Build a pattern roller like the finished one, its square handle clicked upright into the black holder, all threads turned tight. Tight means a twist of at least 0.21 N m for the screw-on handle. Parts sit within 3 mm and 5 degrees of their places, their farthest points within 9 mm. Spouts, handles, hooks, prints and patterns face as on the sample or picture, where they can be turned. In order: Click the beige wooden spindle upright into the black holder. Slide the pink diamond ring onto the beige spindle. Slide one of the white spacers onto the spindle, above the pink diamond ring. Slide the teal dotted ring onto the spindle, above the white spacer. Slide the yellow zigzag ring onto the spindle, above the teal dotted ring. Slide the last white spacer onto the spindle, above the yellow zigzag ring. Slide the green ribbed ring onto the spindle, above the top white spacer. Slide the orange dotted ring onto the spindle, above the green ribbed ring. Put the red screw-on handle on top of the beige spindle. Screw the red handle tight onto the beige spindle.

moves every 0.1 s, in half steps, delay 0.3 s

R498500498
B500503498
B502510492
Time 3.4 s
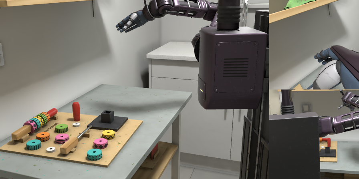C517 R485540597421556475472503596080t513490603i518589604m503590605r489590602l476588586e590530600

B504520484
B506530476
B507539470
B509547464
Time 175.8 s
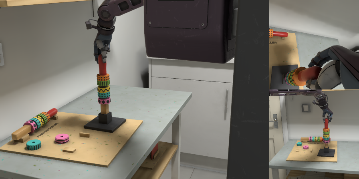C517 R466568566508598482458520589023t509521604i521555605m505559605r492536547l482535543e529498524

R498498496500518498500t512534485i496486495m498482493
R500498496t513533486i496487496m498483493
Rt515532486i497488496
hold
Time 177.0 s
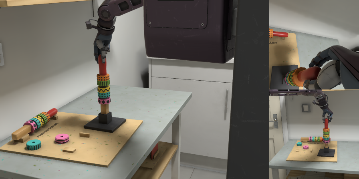C517 R466568567508598482457520588028t512518605i520558605m505560605r492536547l482535543e530499524

Rt502501500r500499505l500499502
R500496496504486502500l501498503
R503496494513464509500r500500503
R504494494521448516500
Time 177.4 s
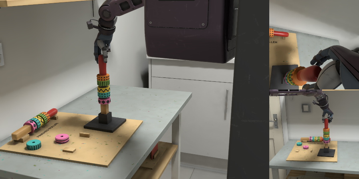C517 R466568567509598482456520588043t511511604i520566605m505567605r492534551l482534547e530499524

R506492495524442520500r500500502l500500501e558498505
R504492494519452518500t500512500i500488500m500488500l500501502e546502502
R502496496509474509500l500501501e524502500
Rt500511500i500489500m500489500
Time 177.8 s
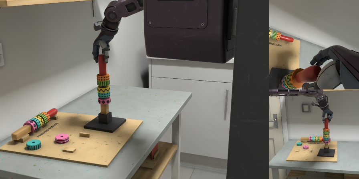C517 R466568567506599491438511578041t513513604i520566605m505566605r492534554l482532549e536499525

Rt501507499i499495499m500496498
Rt503529489i498486495m499486493r500500498l500500498
Rt507546473i496476490m499478488
Rt508549466i496473487m499475485r500500497l501500498
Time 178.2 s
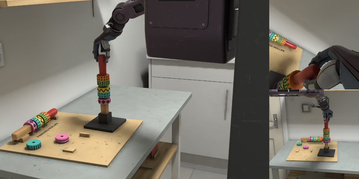C517 R467567567500600500422500563025t513519605i521558606m505557606r492534555l482533550e542499525

Rt508549466i497470486m500473485l501501498
Rt509548466i498469486r500500498
Rt508547467i496470486r500500498l500500498
Rt507544473i496473489m500475487r500500498l500500498
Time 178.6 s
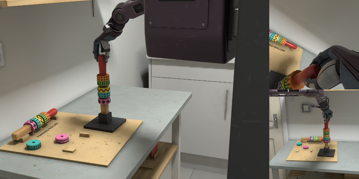C517 R467567566500600500422500563022t512522604i518558605m503556605r492534553l482533548e542499525

R498500496500502500500t505539479i496477491m500479490r500500498
R498500496500512500500t504533485i496481493m500482492r500500498l500500498
R498500496500522500500t502529487i497483494m499484493r500500498
R499500494500528500500t502527489i498484495m497485494r500501498l500501499
R498498496500528500500t504526490m499486494l500501499
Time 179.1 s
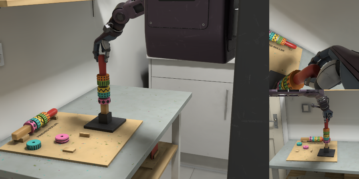C517 R467567567500600500423500564022t513522604i521557605m506556605r492534550l482534545e542499525

R500498496500518500500t507531487i497483494m499483492
Rt509535484i497481493m499481491r499501499l500501499
Rt511537483m499480491
Rt511538481i496480492r500501499
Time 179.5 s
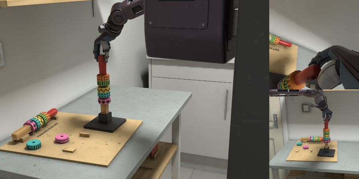C517 R467567567499600500435500576022t509521604i521556605m505557606r492535548l482534543e541499525

hold
Rt510536482m503483492r500501500
hold
Rt510535483m503484492
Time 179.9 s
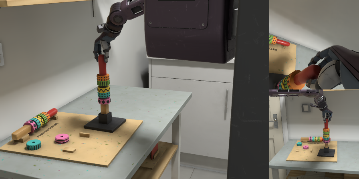C517 R467567567499600500437500578020t509522604i522556605m501554605r491535547l482535542e541499525

R499498494t510534484
Rt510533485i495480493m502485493
hold
Rt510532486
hold
R498498496500508500500
R500498496500518500500
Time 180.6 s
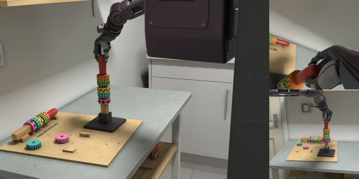C517 R467567567500600500437500578021t510522604i521557605m502555605r492536547l482535542e541499525

R500498496500520500500
R500498496500514500500
Rt512531487i497480493
Rm502485494
hold
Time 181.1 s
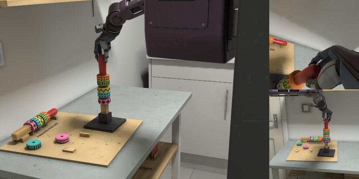C517 R467567567499600500443499582021t509522604i520557605m503555605r492536547l482535542e540499525

R499498494500504500500t513530488m501486494
R497498492500512500500t512529488i495481493m500486494
R497498492500520500500t512528489m500487494
R497498494500518500500t513527489i495482493
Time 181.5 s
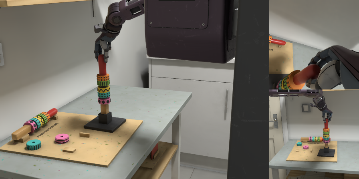C517 R467567567499600500445499584021t509522604i522557605m504555605r492536547l482535542e540499525

Rt514528488
Rt515530487i497481493m499486494
Rt516534485i497480493m499484493
Rt516535483i497479492m499483492
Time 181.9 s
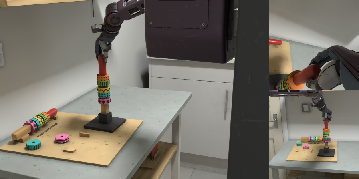C517 R467567567499600501453499589022t508522604i520557605m505556605r492536547l482535542e539499525

R499498494500506500500
R499498494500514500500
R499498494498520500500t517535483
R499498494498522500500
R497498494500518500500e486494499
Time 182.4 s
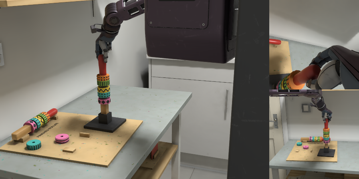C517 R467567567499600501456499590021t508522604i519557605m505555605r492536547l482535542e538499525

hold
hold
Rm500490495
Rt512532485m500494498
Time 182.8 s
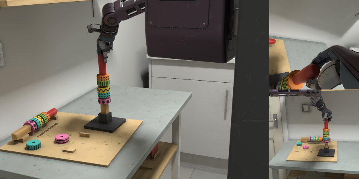C517 R467567567499600500467500594020t509522604i518557605m505553604r492536547l482535542e536499525

hold
R490500495500500500500t509524491i499484495m500497499
R491500493500492500500t503509498i500494499m500499499
R489500493500486500500t500499500i500501500m500501500
R489500493500482500500t500497500i500502500m500503500
R489500493500480500500t501500500i500500499m500501500
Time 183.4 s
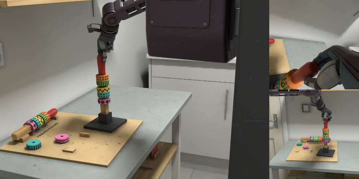C517 R468567567500600500467500594017t514523604i518558606m505549603r492536547l482535542e536499525

Rt501499500i500501500m501503500
Rt502496500i500505500m501509501r500500501l500500501
Ri501504500m501511501r500500503l501497503
Rt501498500m501511501r500498504l500499503
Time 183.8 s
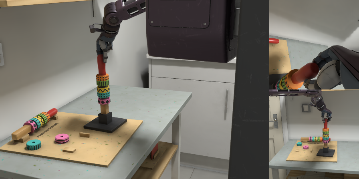C517 R467567566500600500457500590024t512519604i518560605m504552603r492536547l482535542e537499525

Ri502500500m500505501r500498506l500499505
Rt499496500i501504500m500505500l500499504
Rr500499504l500500502
Rm500502500r500500502l500500501
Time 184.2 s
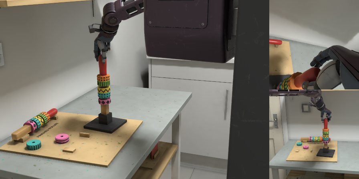C517 R466567566500600500455500589035t514515604i518563605m505561605r492536549l482534544e537499525

Rl501500501
hold
hold
R502498496500484500500t500504500i500498500m500498500
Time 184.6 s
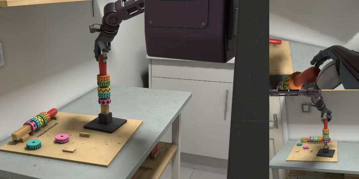C517 R466567566500600500455500589043t513511604i520567605m506568605r492534555l482533548e537499525

R503500494500468500500t500513499i500494500m500494499r500500498l500500499
R503500494500460500500t500506500i500497500m500497500r500500499l500500501
R503500494500460500500t500498500i500501500m500501500r500500501
R503498494500460500500t500494501r500500501
R503500494500462500500t500504500i500493500m500494500
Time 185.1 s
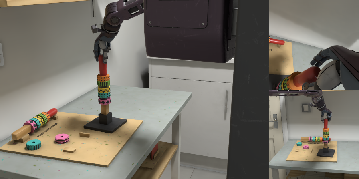C517 R466567566500600500449500586041t513513604i520566605m506566605r492534555l482533549e539499525

R500498496500476500500t500511500i500488500m500488500
Rt500513500i500488500m500488500
R500498496t500507500i500498500m500494500
Rt502521493i499490497m499492496r500500499l500500499
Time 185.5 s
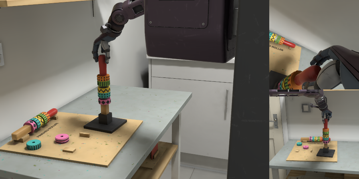C517 R467568565500600500425500566037t513515605i520564605m506564605r492534555l482533550e542499525

Rt505540479i497480491m499482490r500500497l500500498
Rt508550464i496472486m498474484
Rt508548466l501500498
Rt508549465i495470486m498472485r500500498l501501498
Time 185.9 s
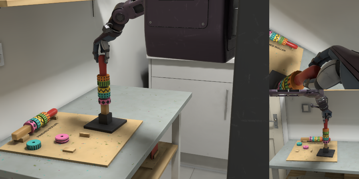C517 R467568565500600500423500563024t513521605i520557606m505558606r492534555l482533550e542499525

Rm498471484r500500498
Rr500500498l500500498
hold
R500498498500506500500t509549464r500500498l500500498
R500498496500516500500
R498498496502526500500
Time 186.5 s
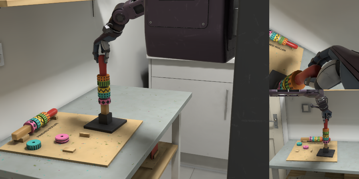C517 R467568565500600500423500563021t513523604i521556605m505558605r492534551l482534546e542499525

R498498496502530500500r500501498l500501498e488494501
R498496496500524500500
R500496498500514500500
hold
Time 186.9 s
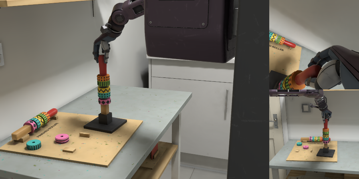C517 R467568565500600500429500570021t511523604i522555605m505558605r492534549l482534544e542499525

Rt515549465i494474487r499501499
hold
R502496498500502500500t515548466m499472484
R502498498500512500500
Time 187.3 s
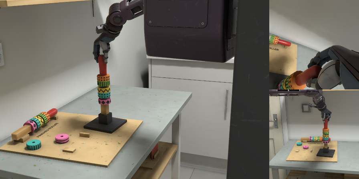C517 R466568565500600500437500578021t508522604i522554605m505558605r492535547l482535543e541498525

R502498498500522500500
R502496498500518500500
hold
hold
R504498498500512500500t518548466r500501500
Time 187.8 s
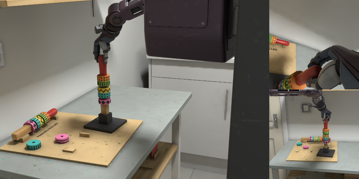C517 R466568565500600500442500582021t507523604i522553605m506558605r491535547l482535543e540499525

R502498498500520500500
R502496498500518500500
Rt520548466
hold
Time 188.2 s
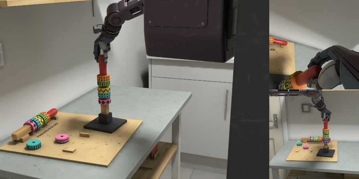C517 R466568565499600500446500584021t506523604i522553605m506559605r491536547l482535543e540499525

hold
R504498498502494498500t511529489i496487495m499484494
R504498498502486498500t499500500i500499500m500499500
R504498498500480500500t498498500i500502500m500502500
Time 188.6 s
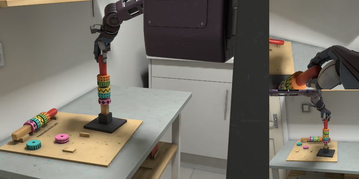C517 R466568565499600500452500588020t508522604i522552605m506559605r491536547l482535543e539499525

R506498499500480500500t499500500i500500499m499500500
R504498498500486500500t499499499i500501499m500502499
Rt499496499i500503500m500504500
R502498496t502489499i499511500m500511500r500500503l501498502
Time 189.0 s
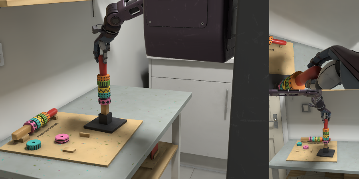C517 R466568565500600500447499585024t509520605i522554605m507560606r491536547l482535543e540499525

Rt503492500i498512500m499506500r500498505l500499504
Rt504497501i498507500m499500500r500499503
R500496496t503496501i498506500m499502500r500499505l500500502
R500482496t502487500i499513500m500513500r500499504l500500501
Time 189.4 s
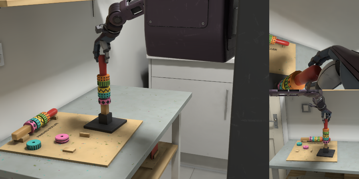C517 R467568565500600500440500580035t508515604i522560605m506565606r491536548l482534543e541499525

R500464496l500500501
R503440490i500508500l500500501
R508426483t500497500r500500501l501500501
R521430464l501500501e540472497
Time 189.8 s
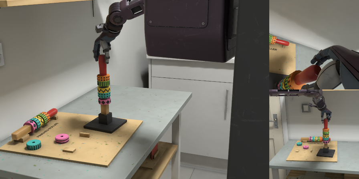C517 R467567565500600500440500580048t512509605i520570605m505569606r491534553l482533547e541498525

R535446447l500500501
R544462436l500500501
R544474434l500500501
R533484447
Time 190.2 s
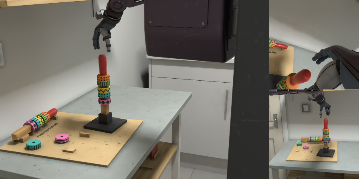C517 R468554562500600500440499580070t513498604i520580605m505581605r491534555l482533548e547494525

R521490464l500500501
R510496481
hold
hold
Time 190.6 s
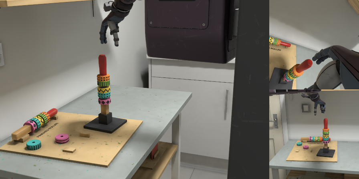C517 R477548550499600501440499580070t512498604i520580605m505581605r491534556l482533549e558493524

hold
hold
hold
hold
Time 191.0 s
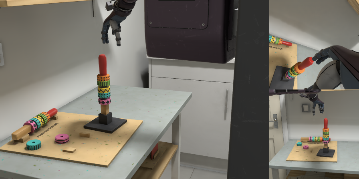C517 R478548548500600500440500580070t512498604i520580605m505581605r491534556l482533550e559493523

R498500500
hold
hold
hold
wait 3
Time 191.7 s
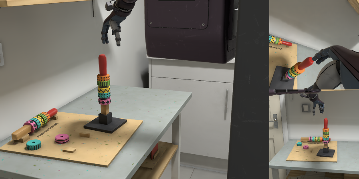C517 R478548548500600500440500580070t512498604i520580605m505581605r491534556l482533550e559493523

hold
hold
hold
hold
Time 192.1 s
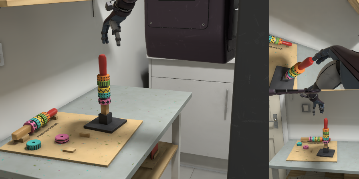C517 R478548548500600500440500580070t512498604i520580605m505581605r491534556l482533550e559493523

hold
hold
hold
hold
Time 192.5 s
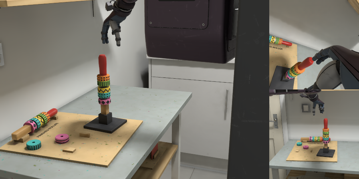C517 R478548548500600500440500580070t512498604i520580605m505581605r491534556l482533550e559493523

done
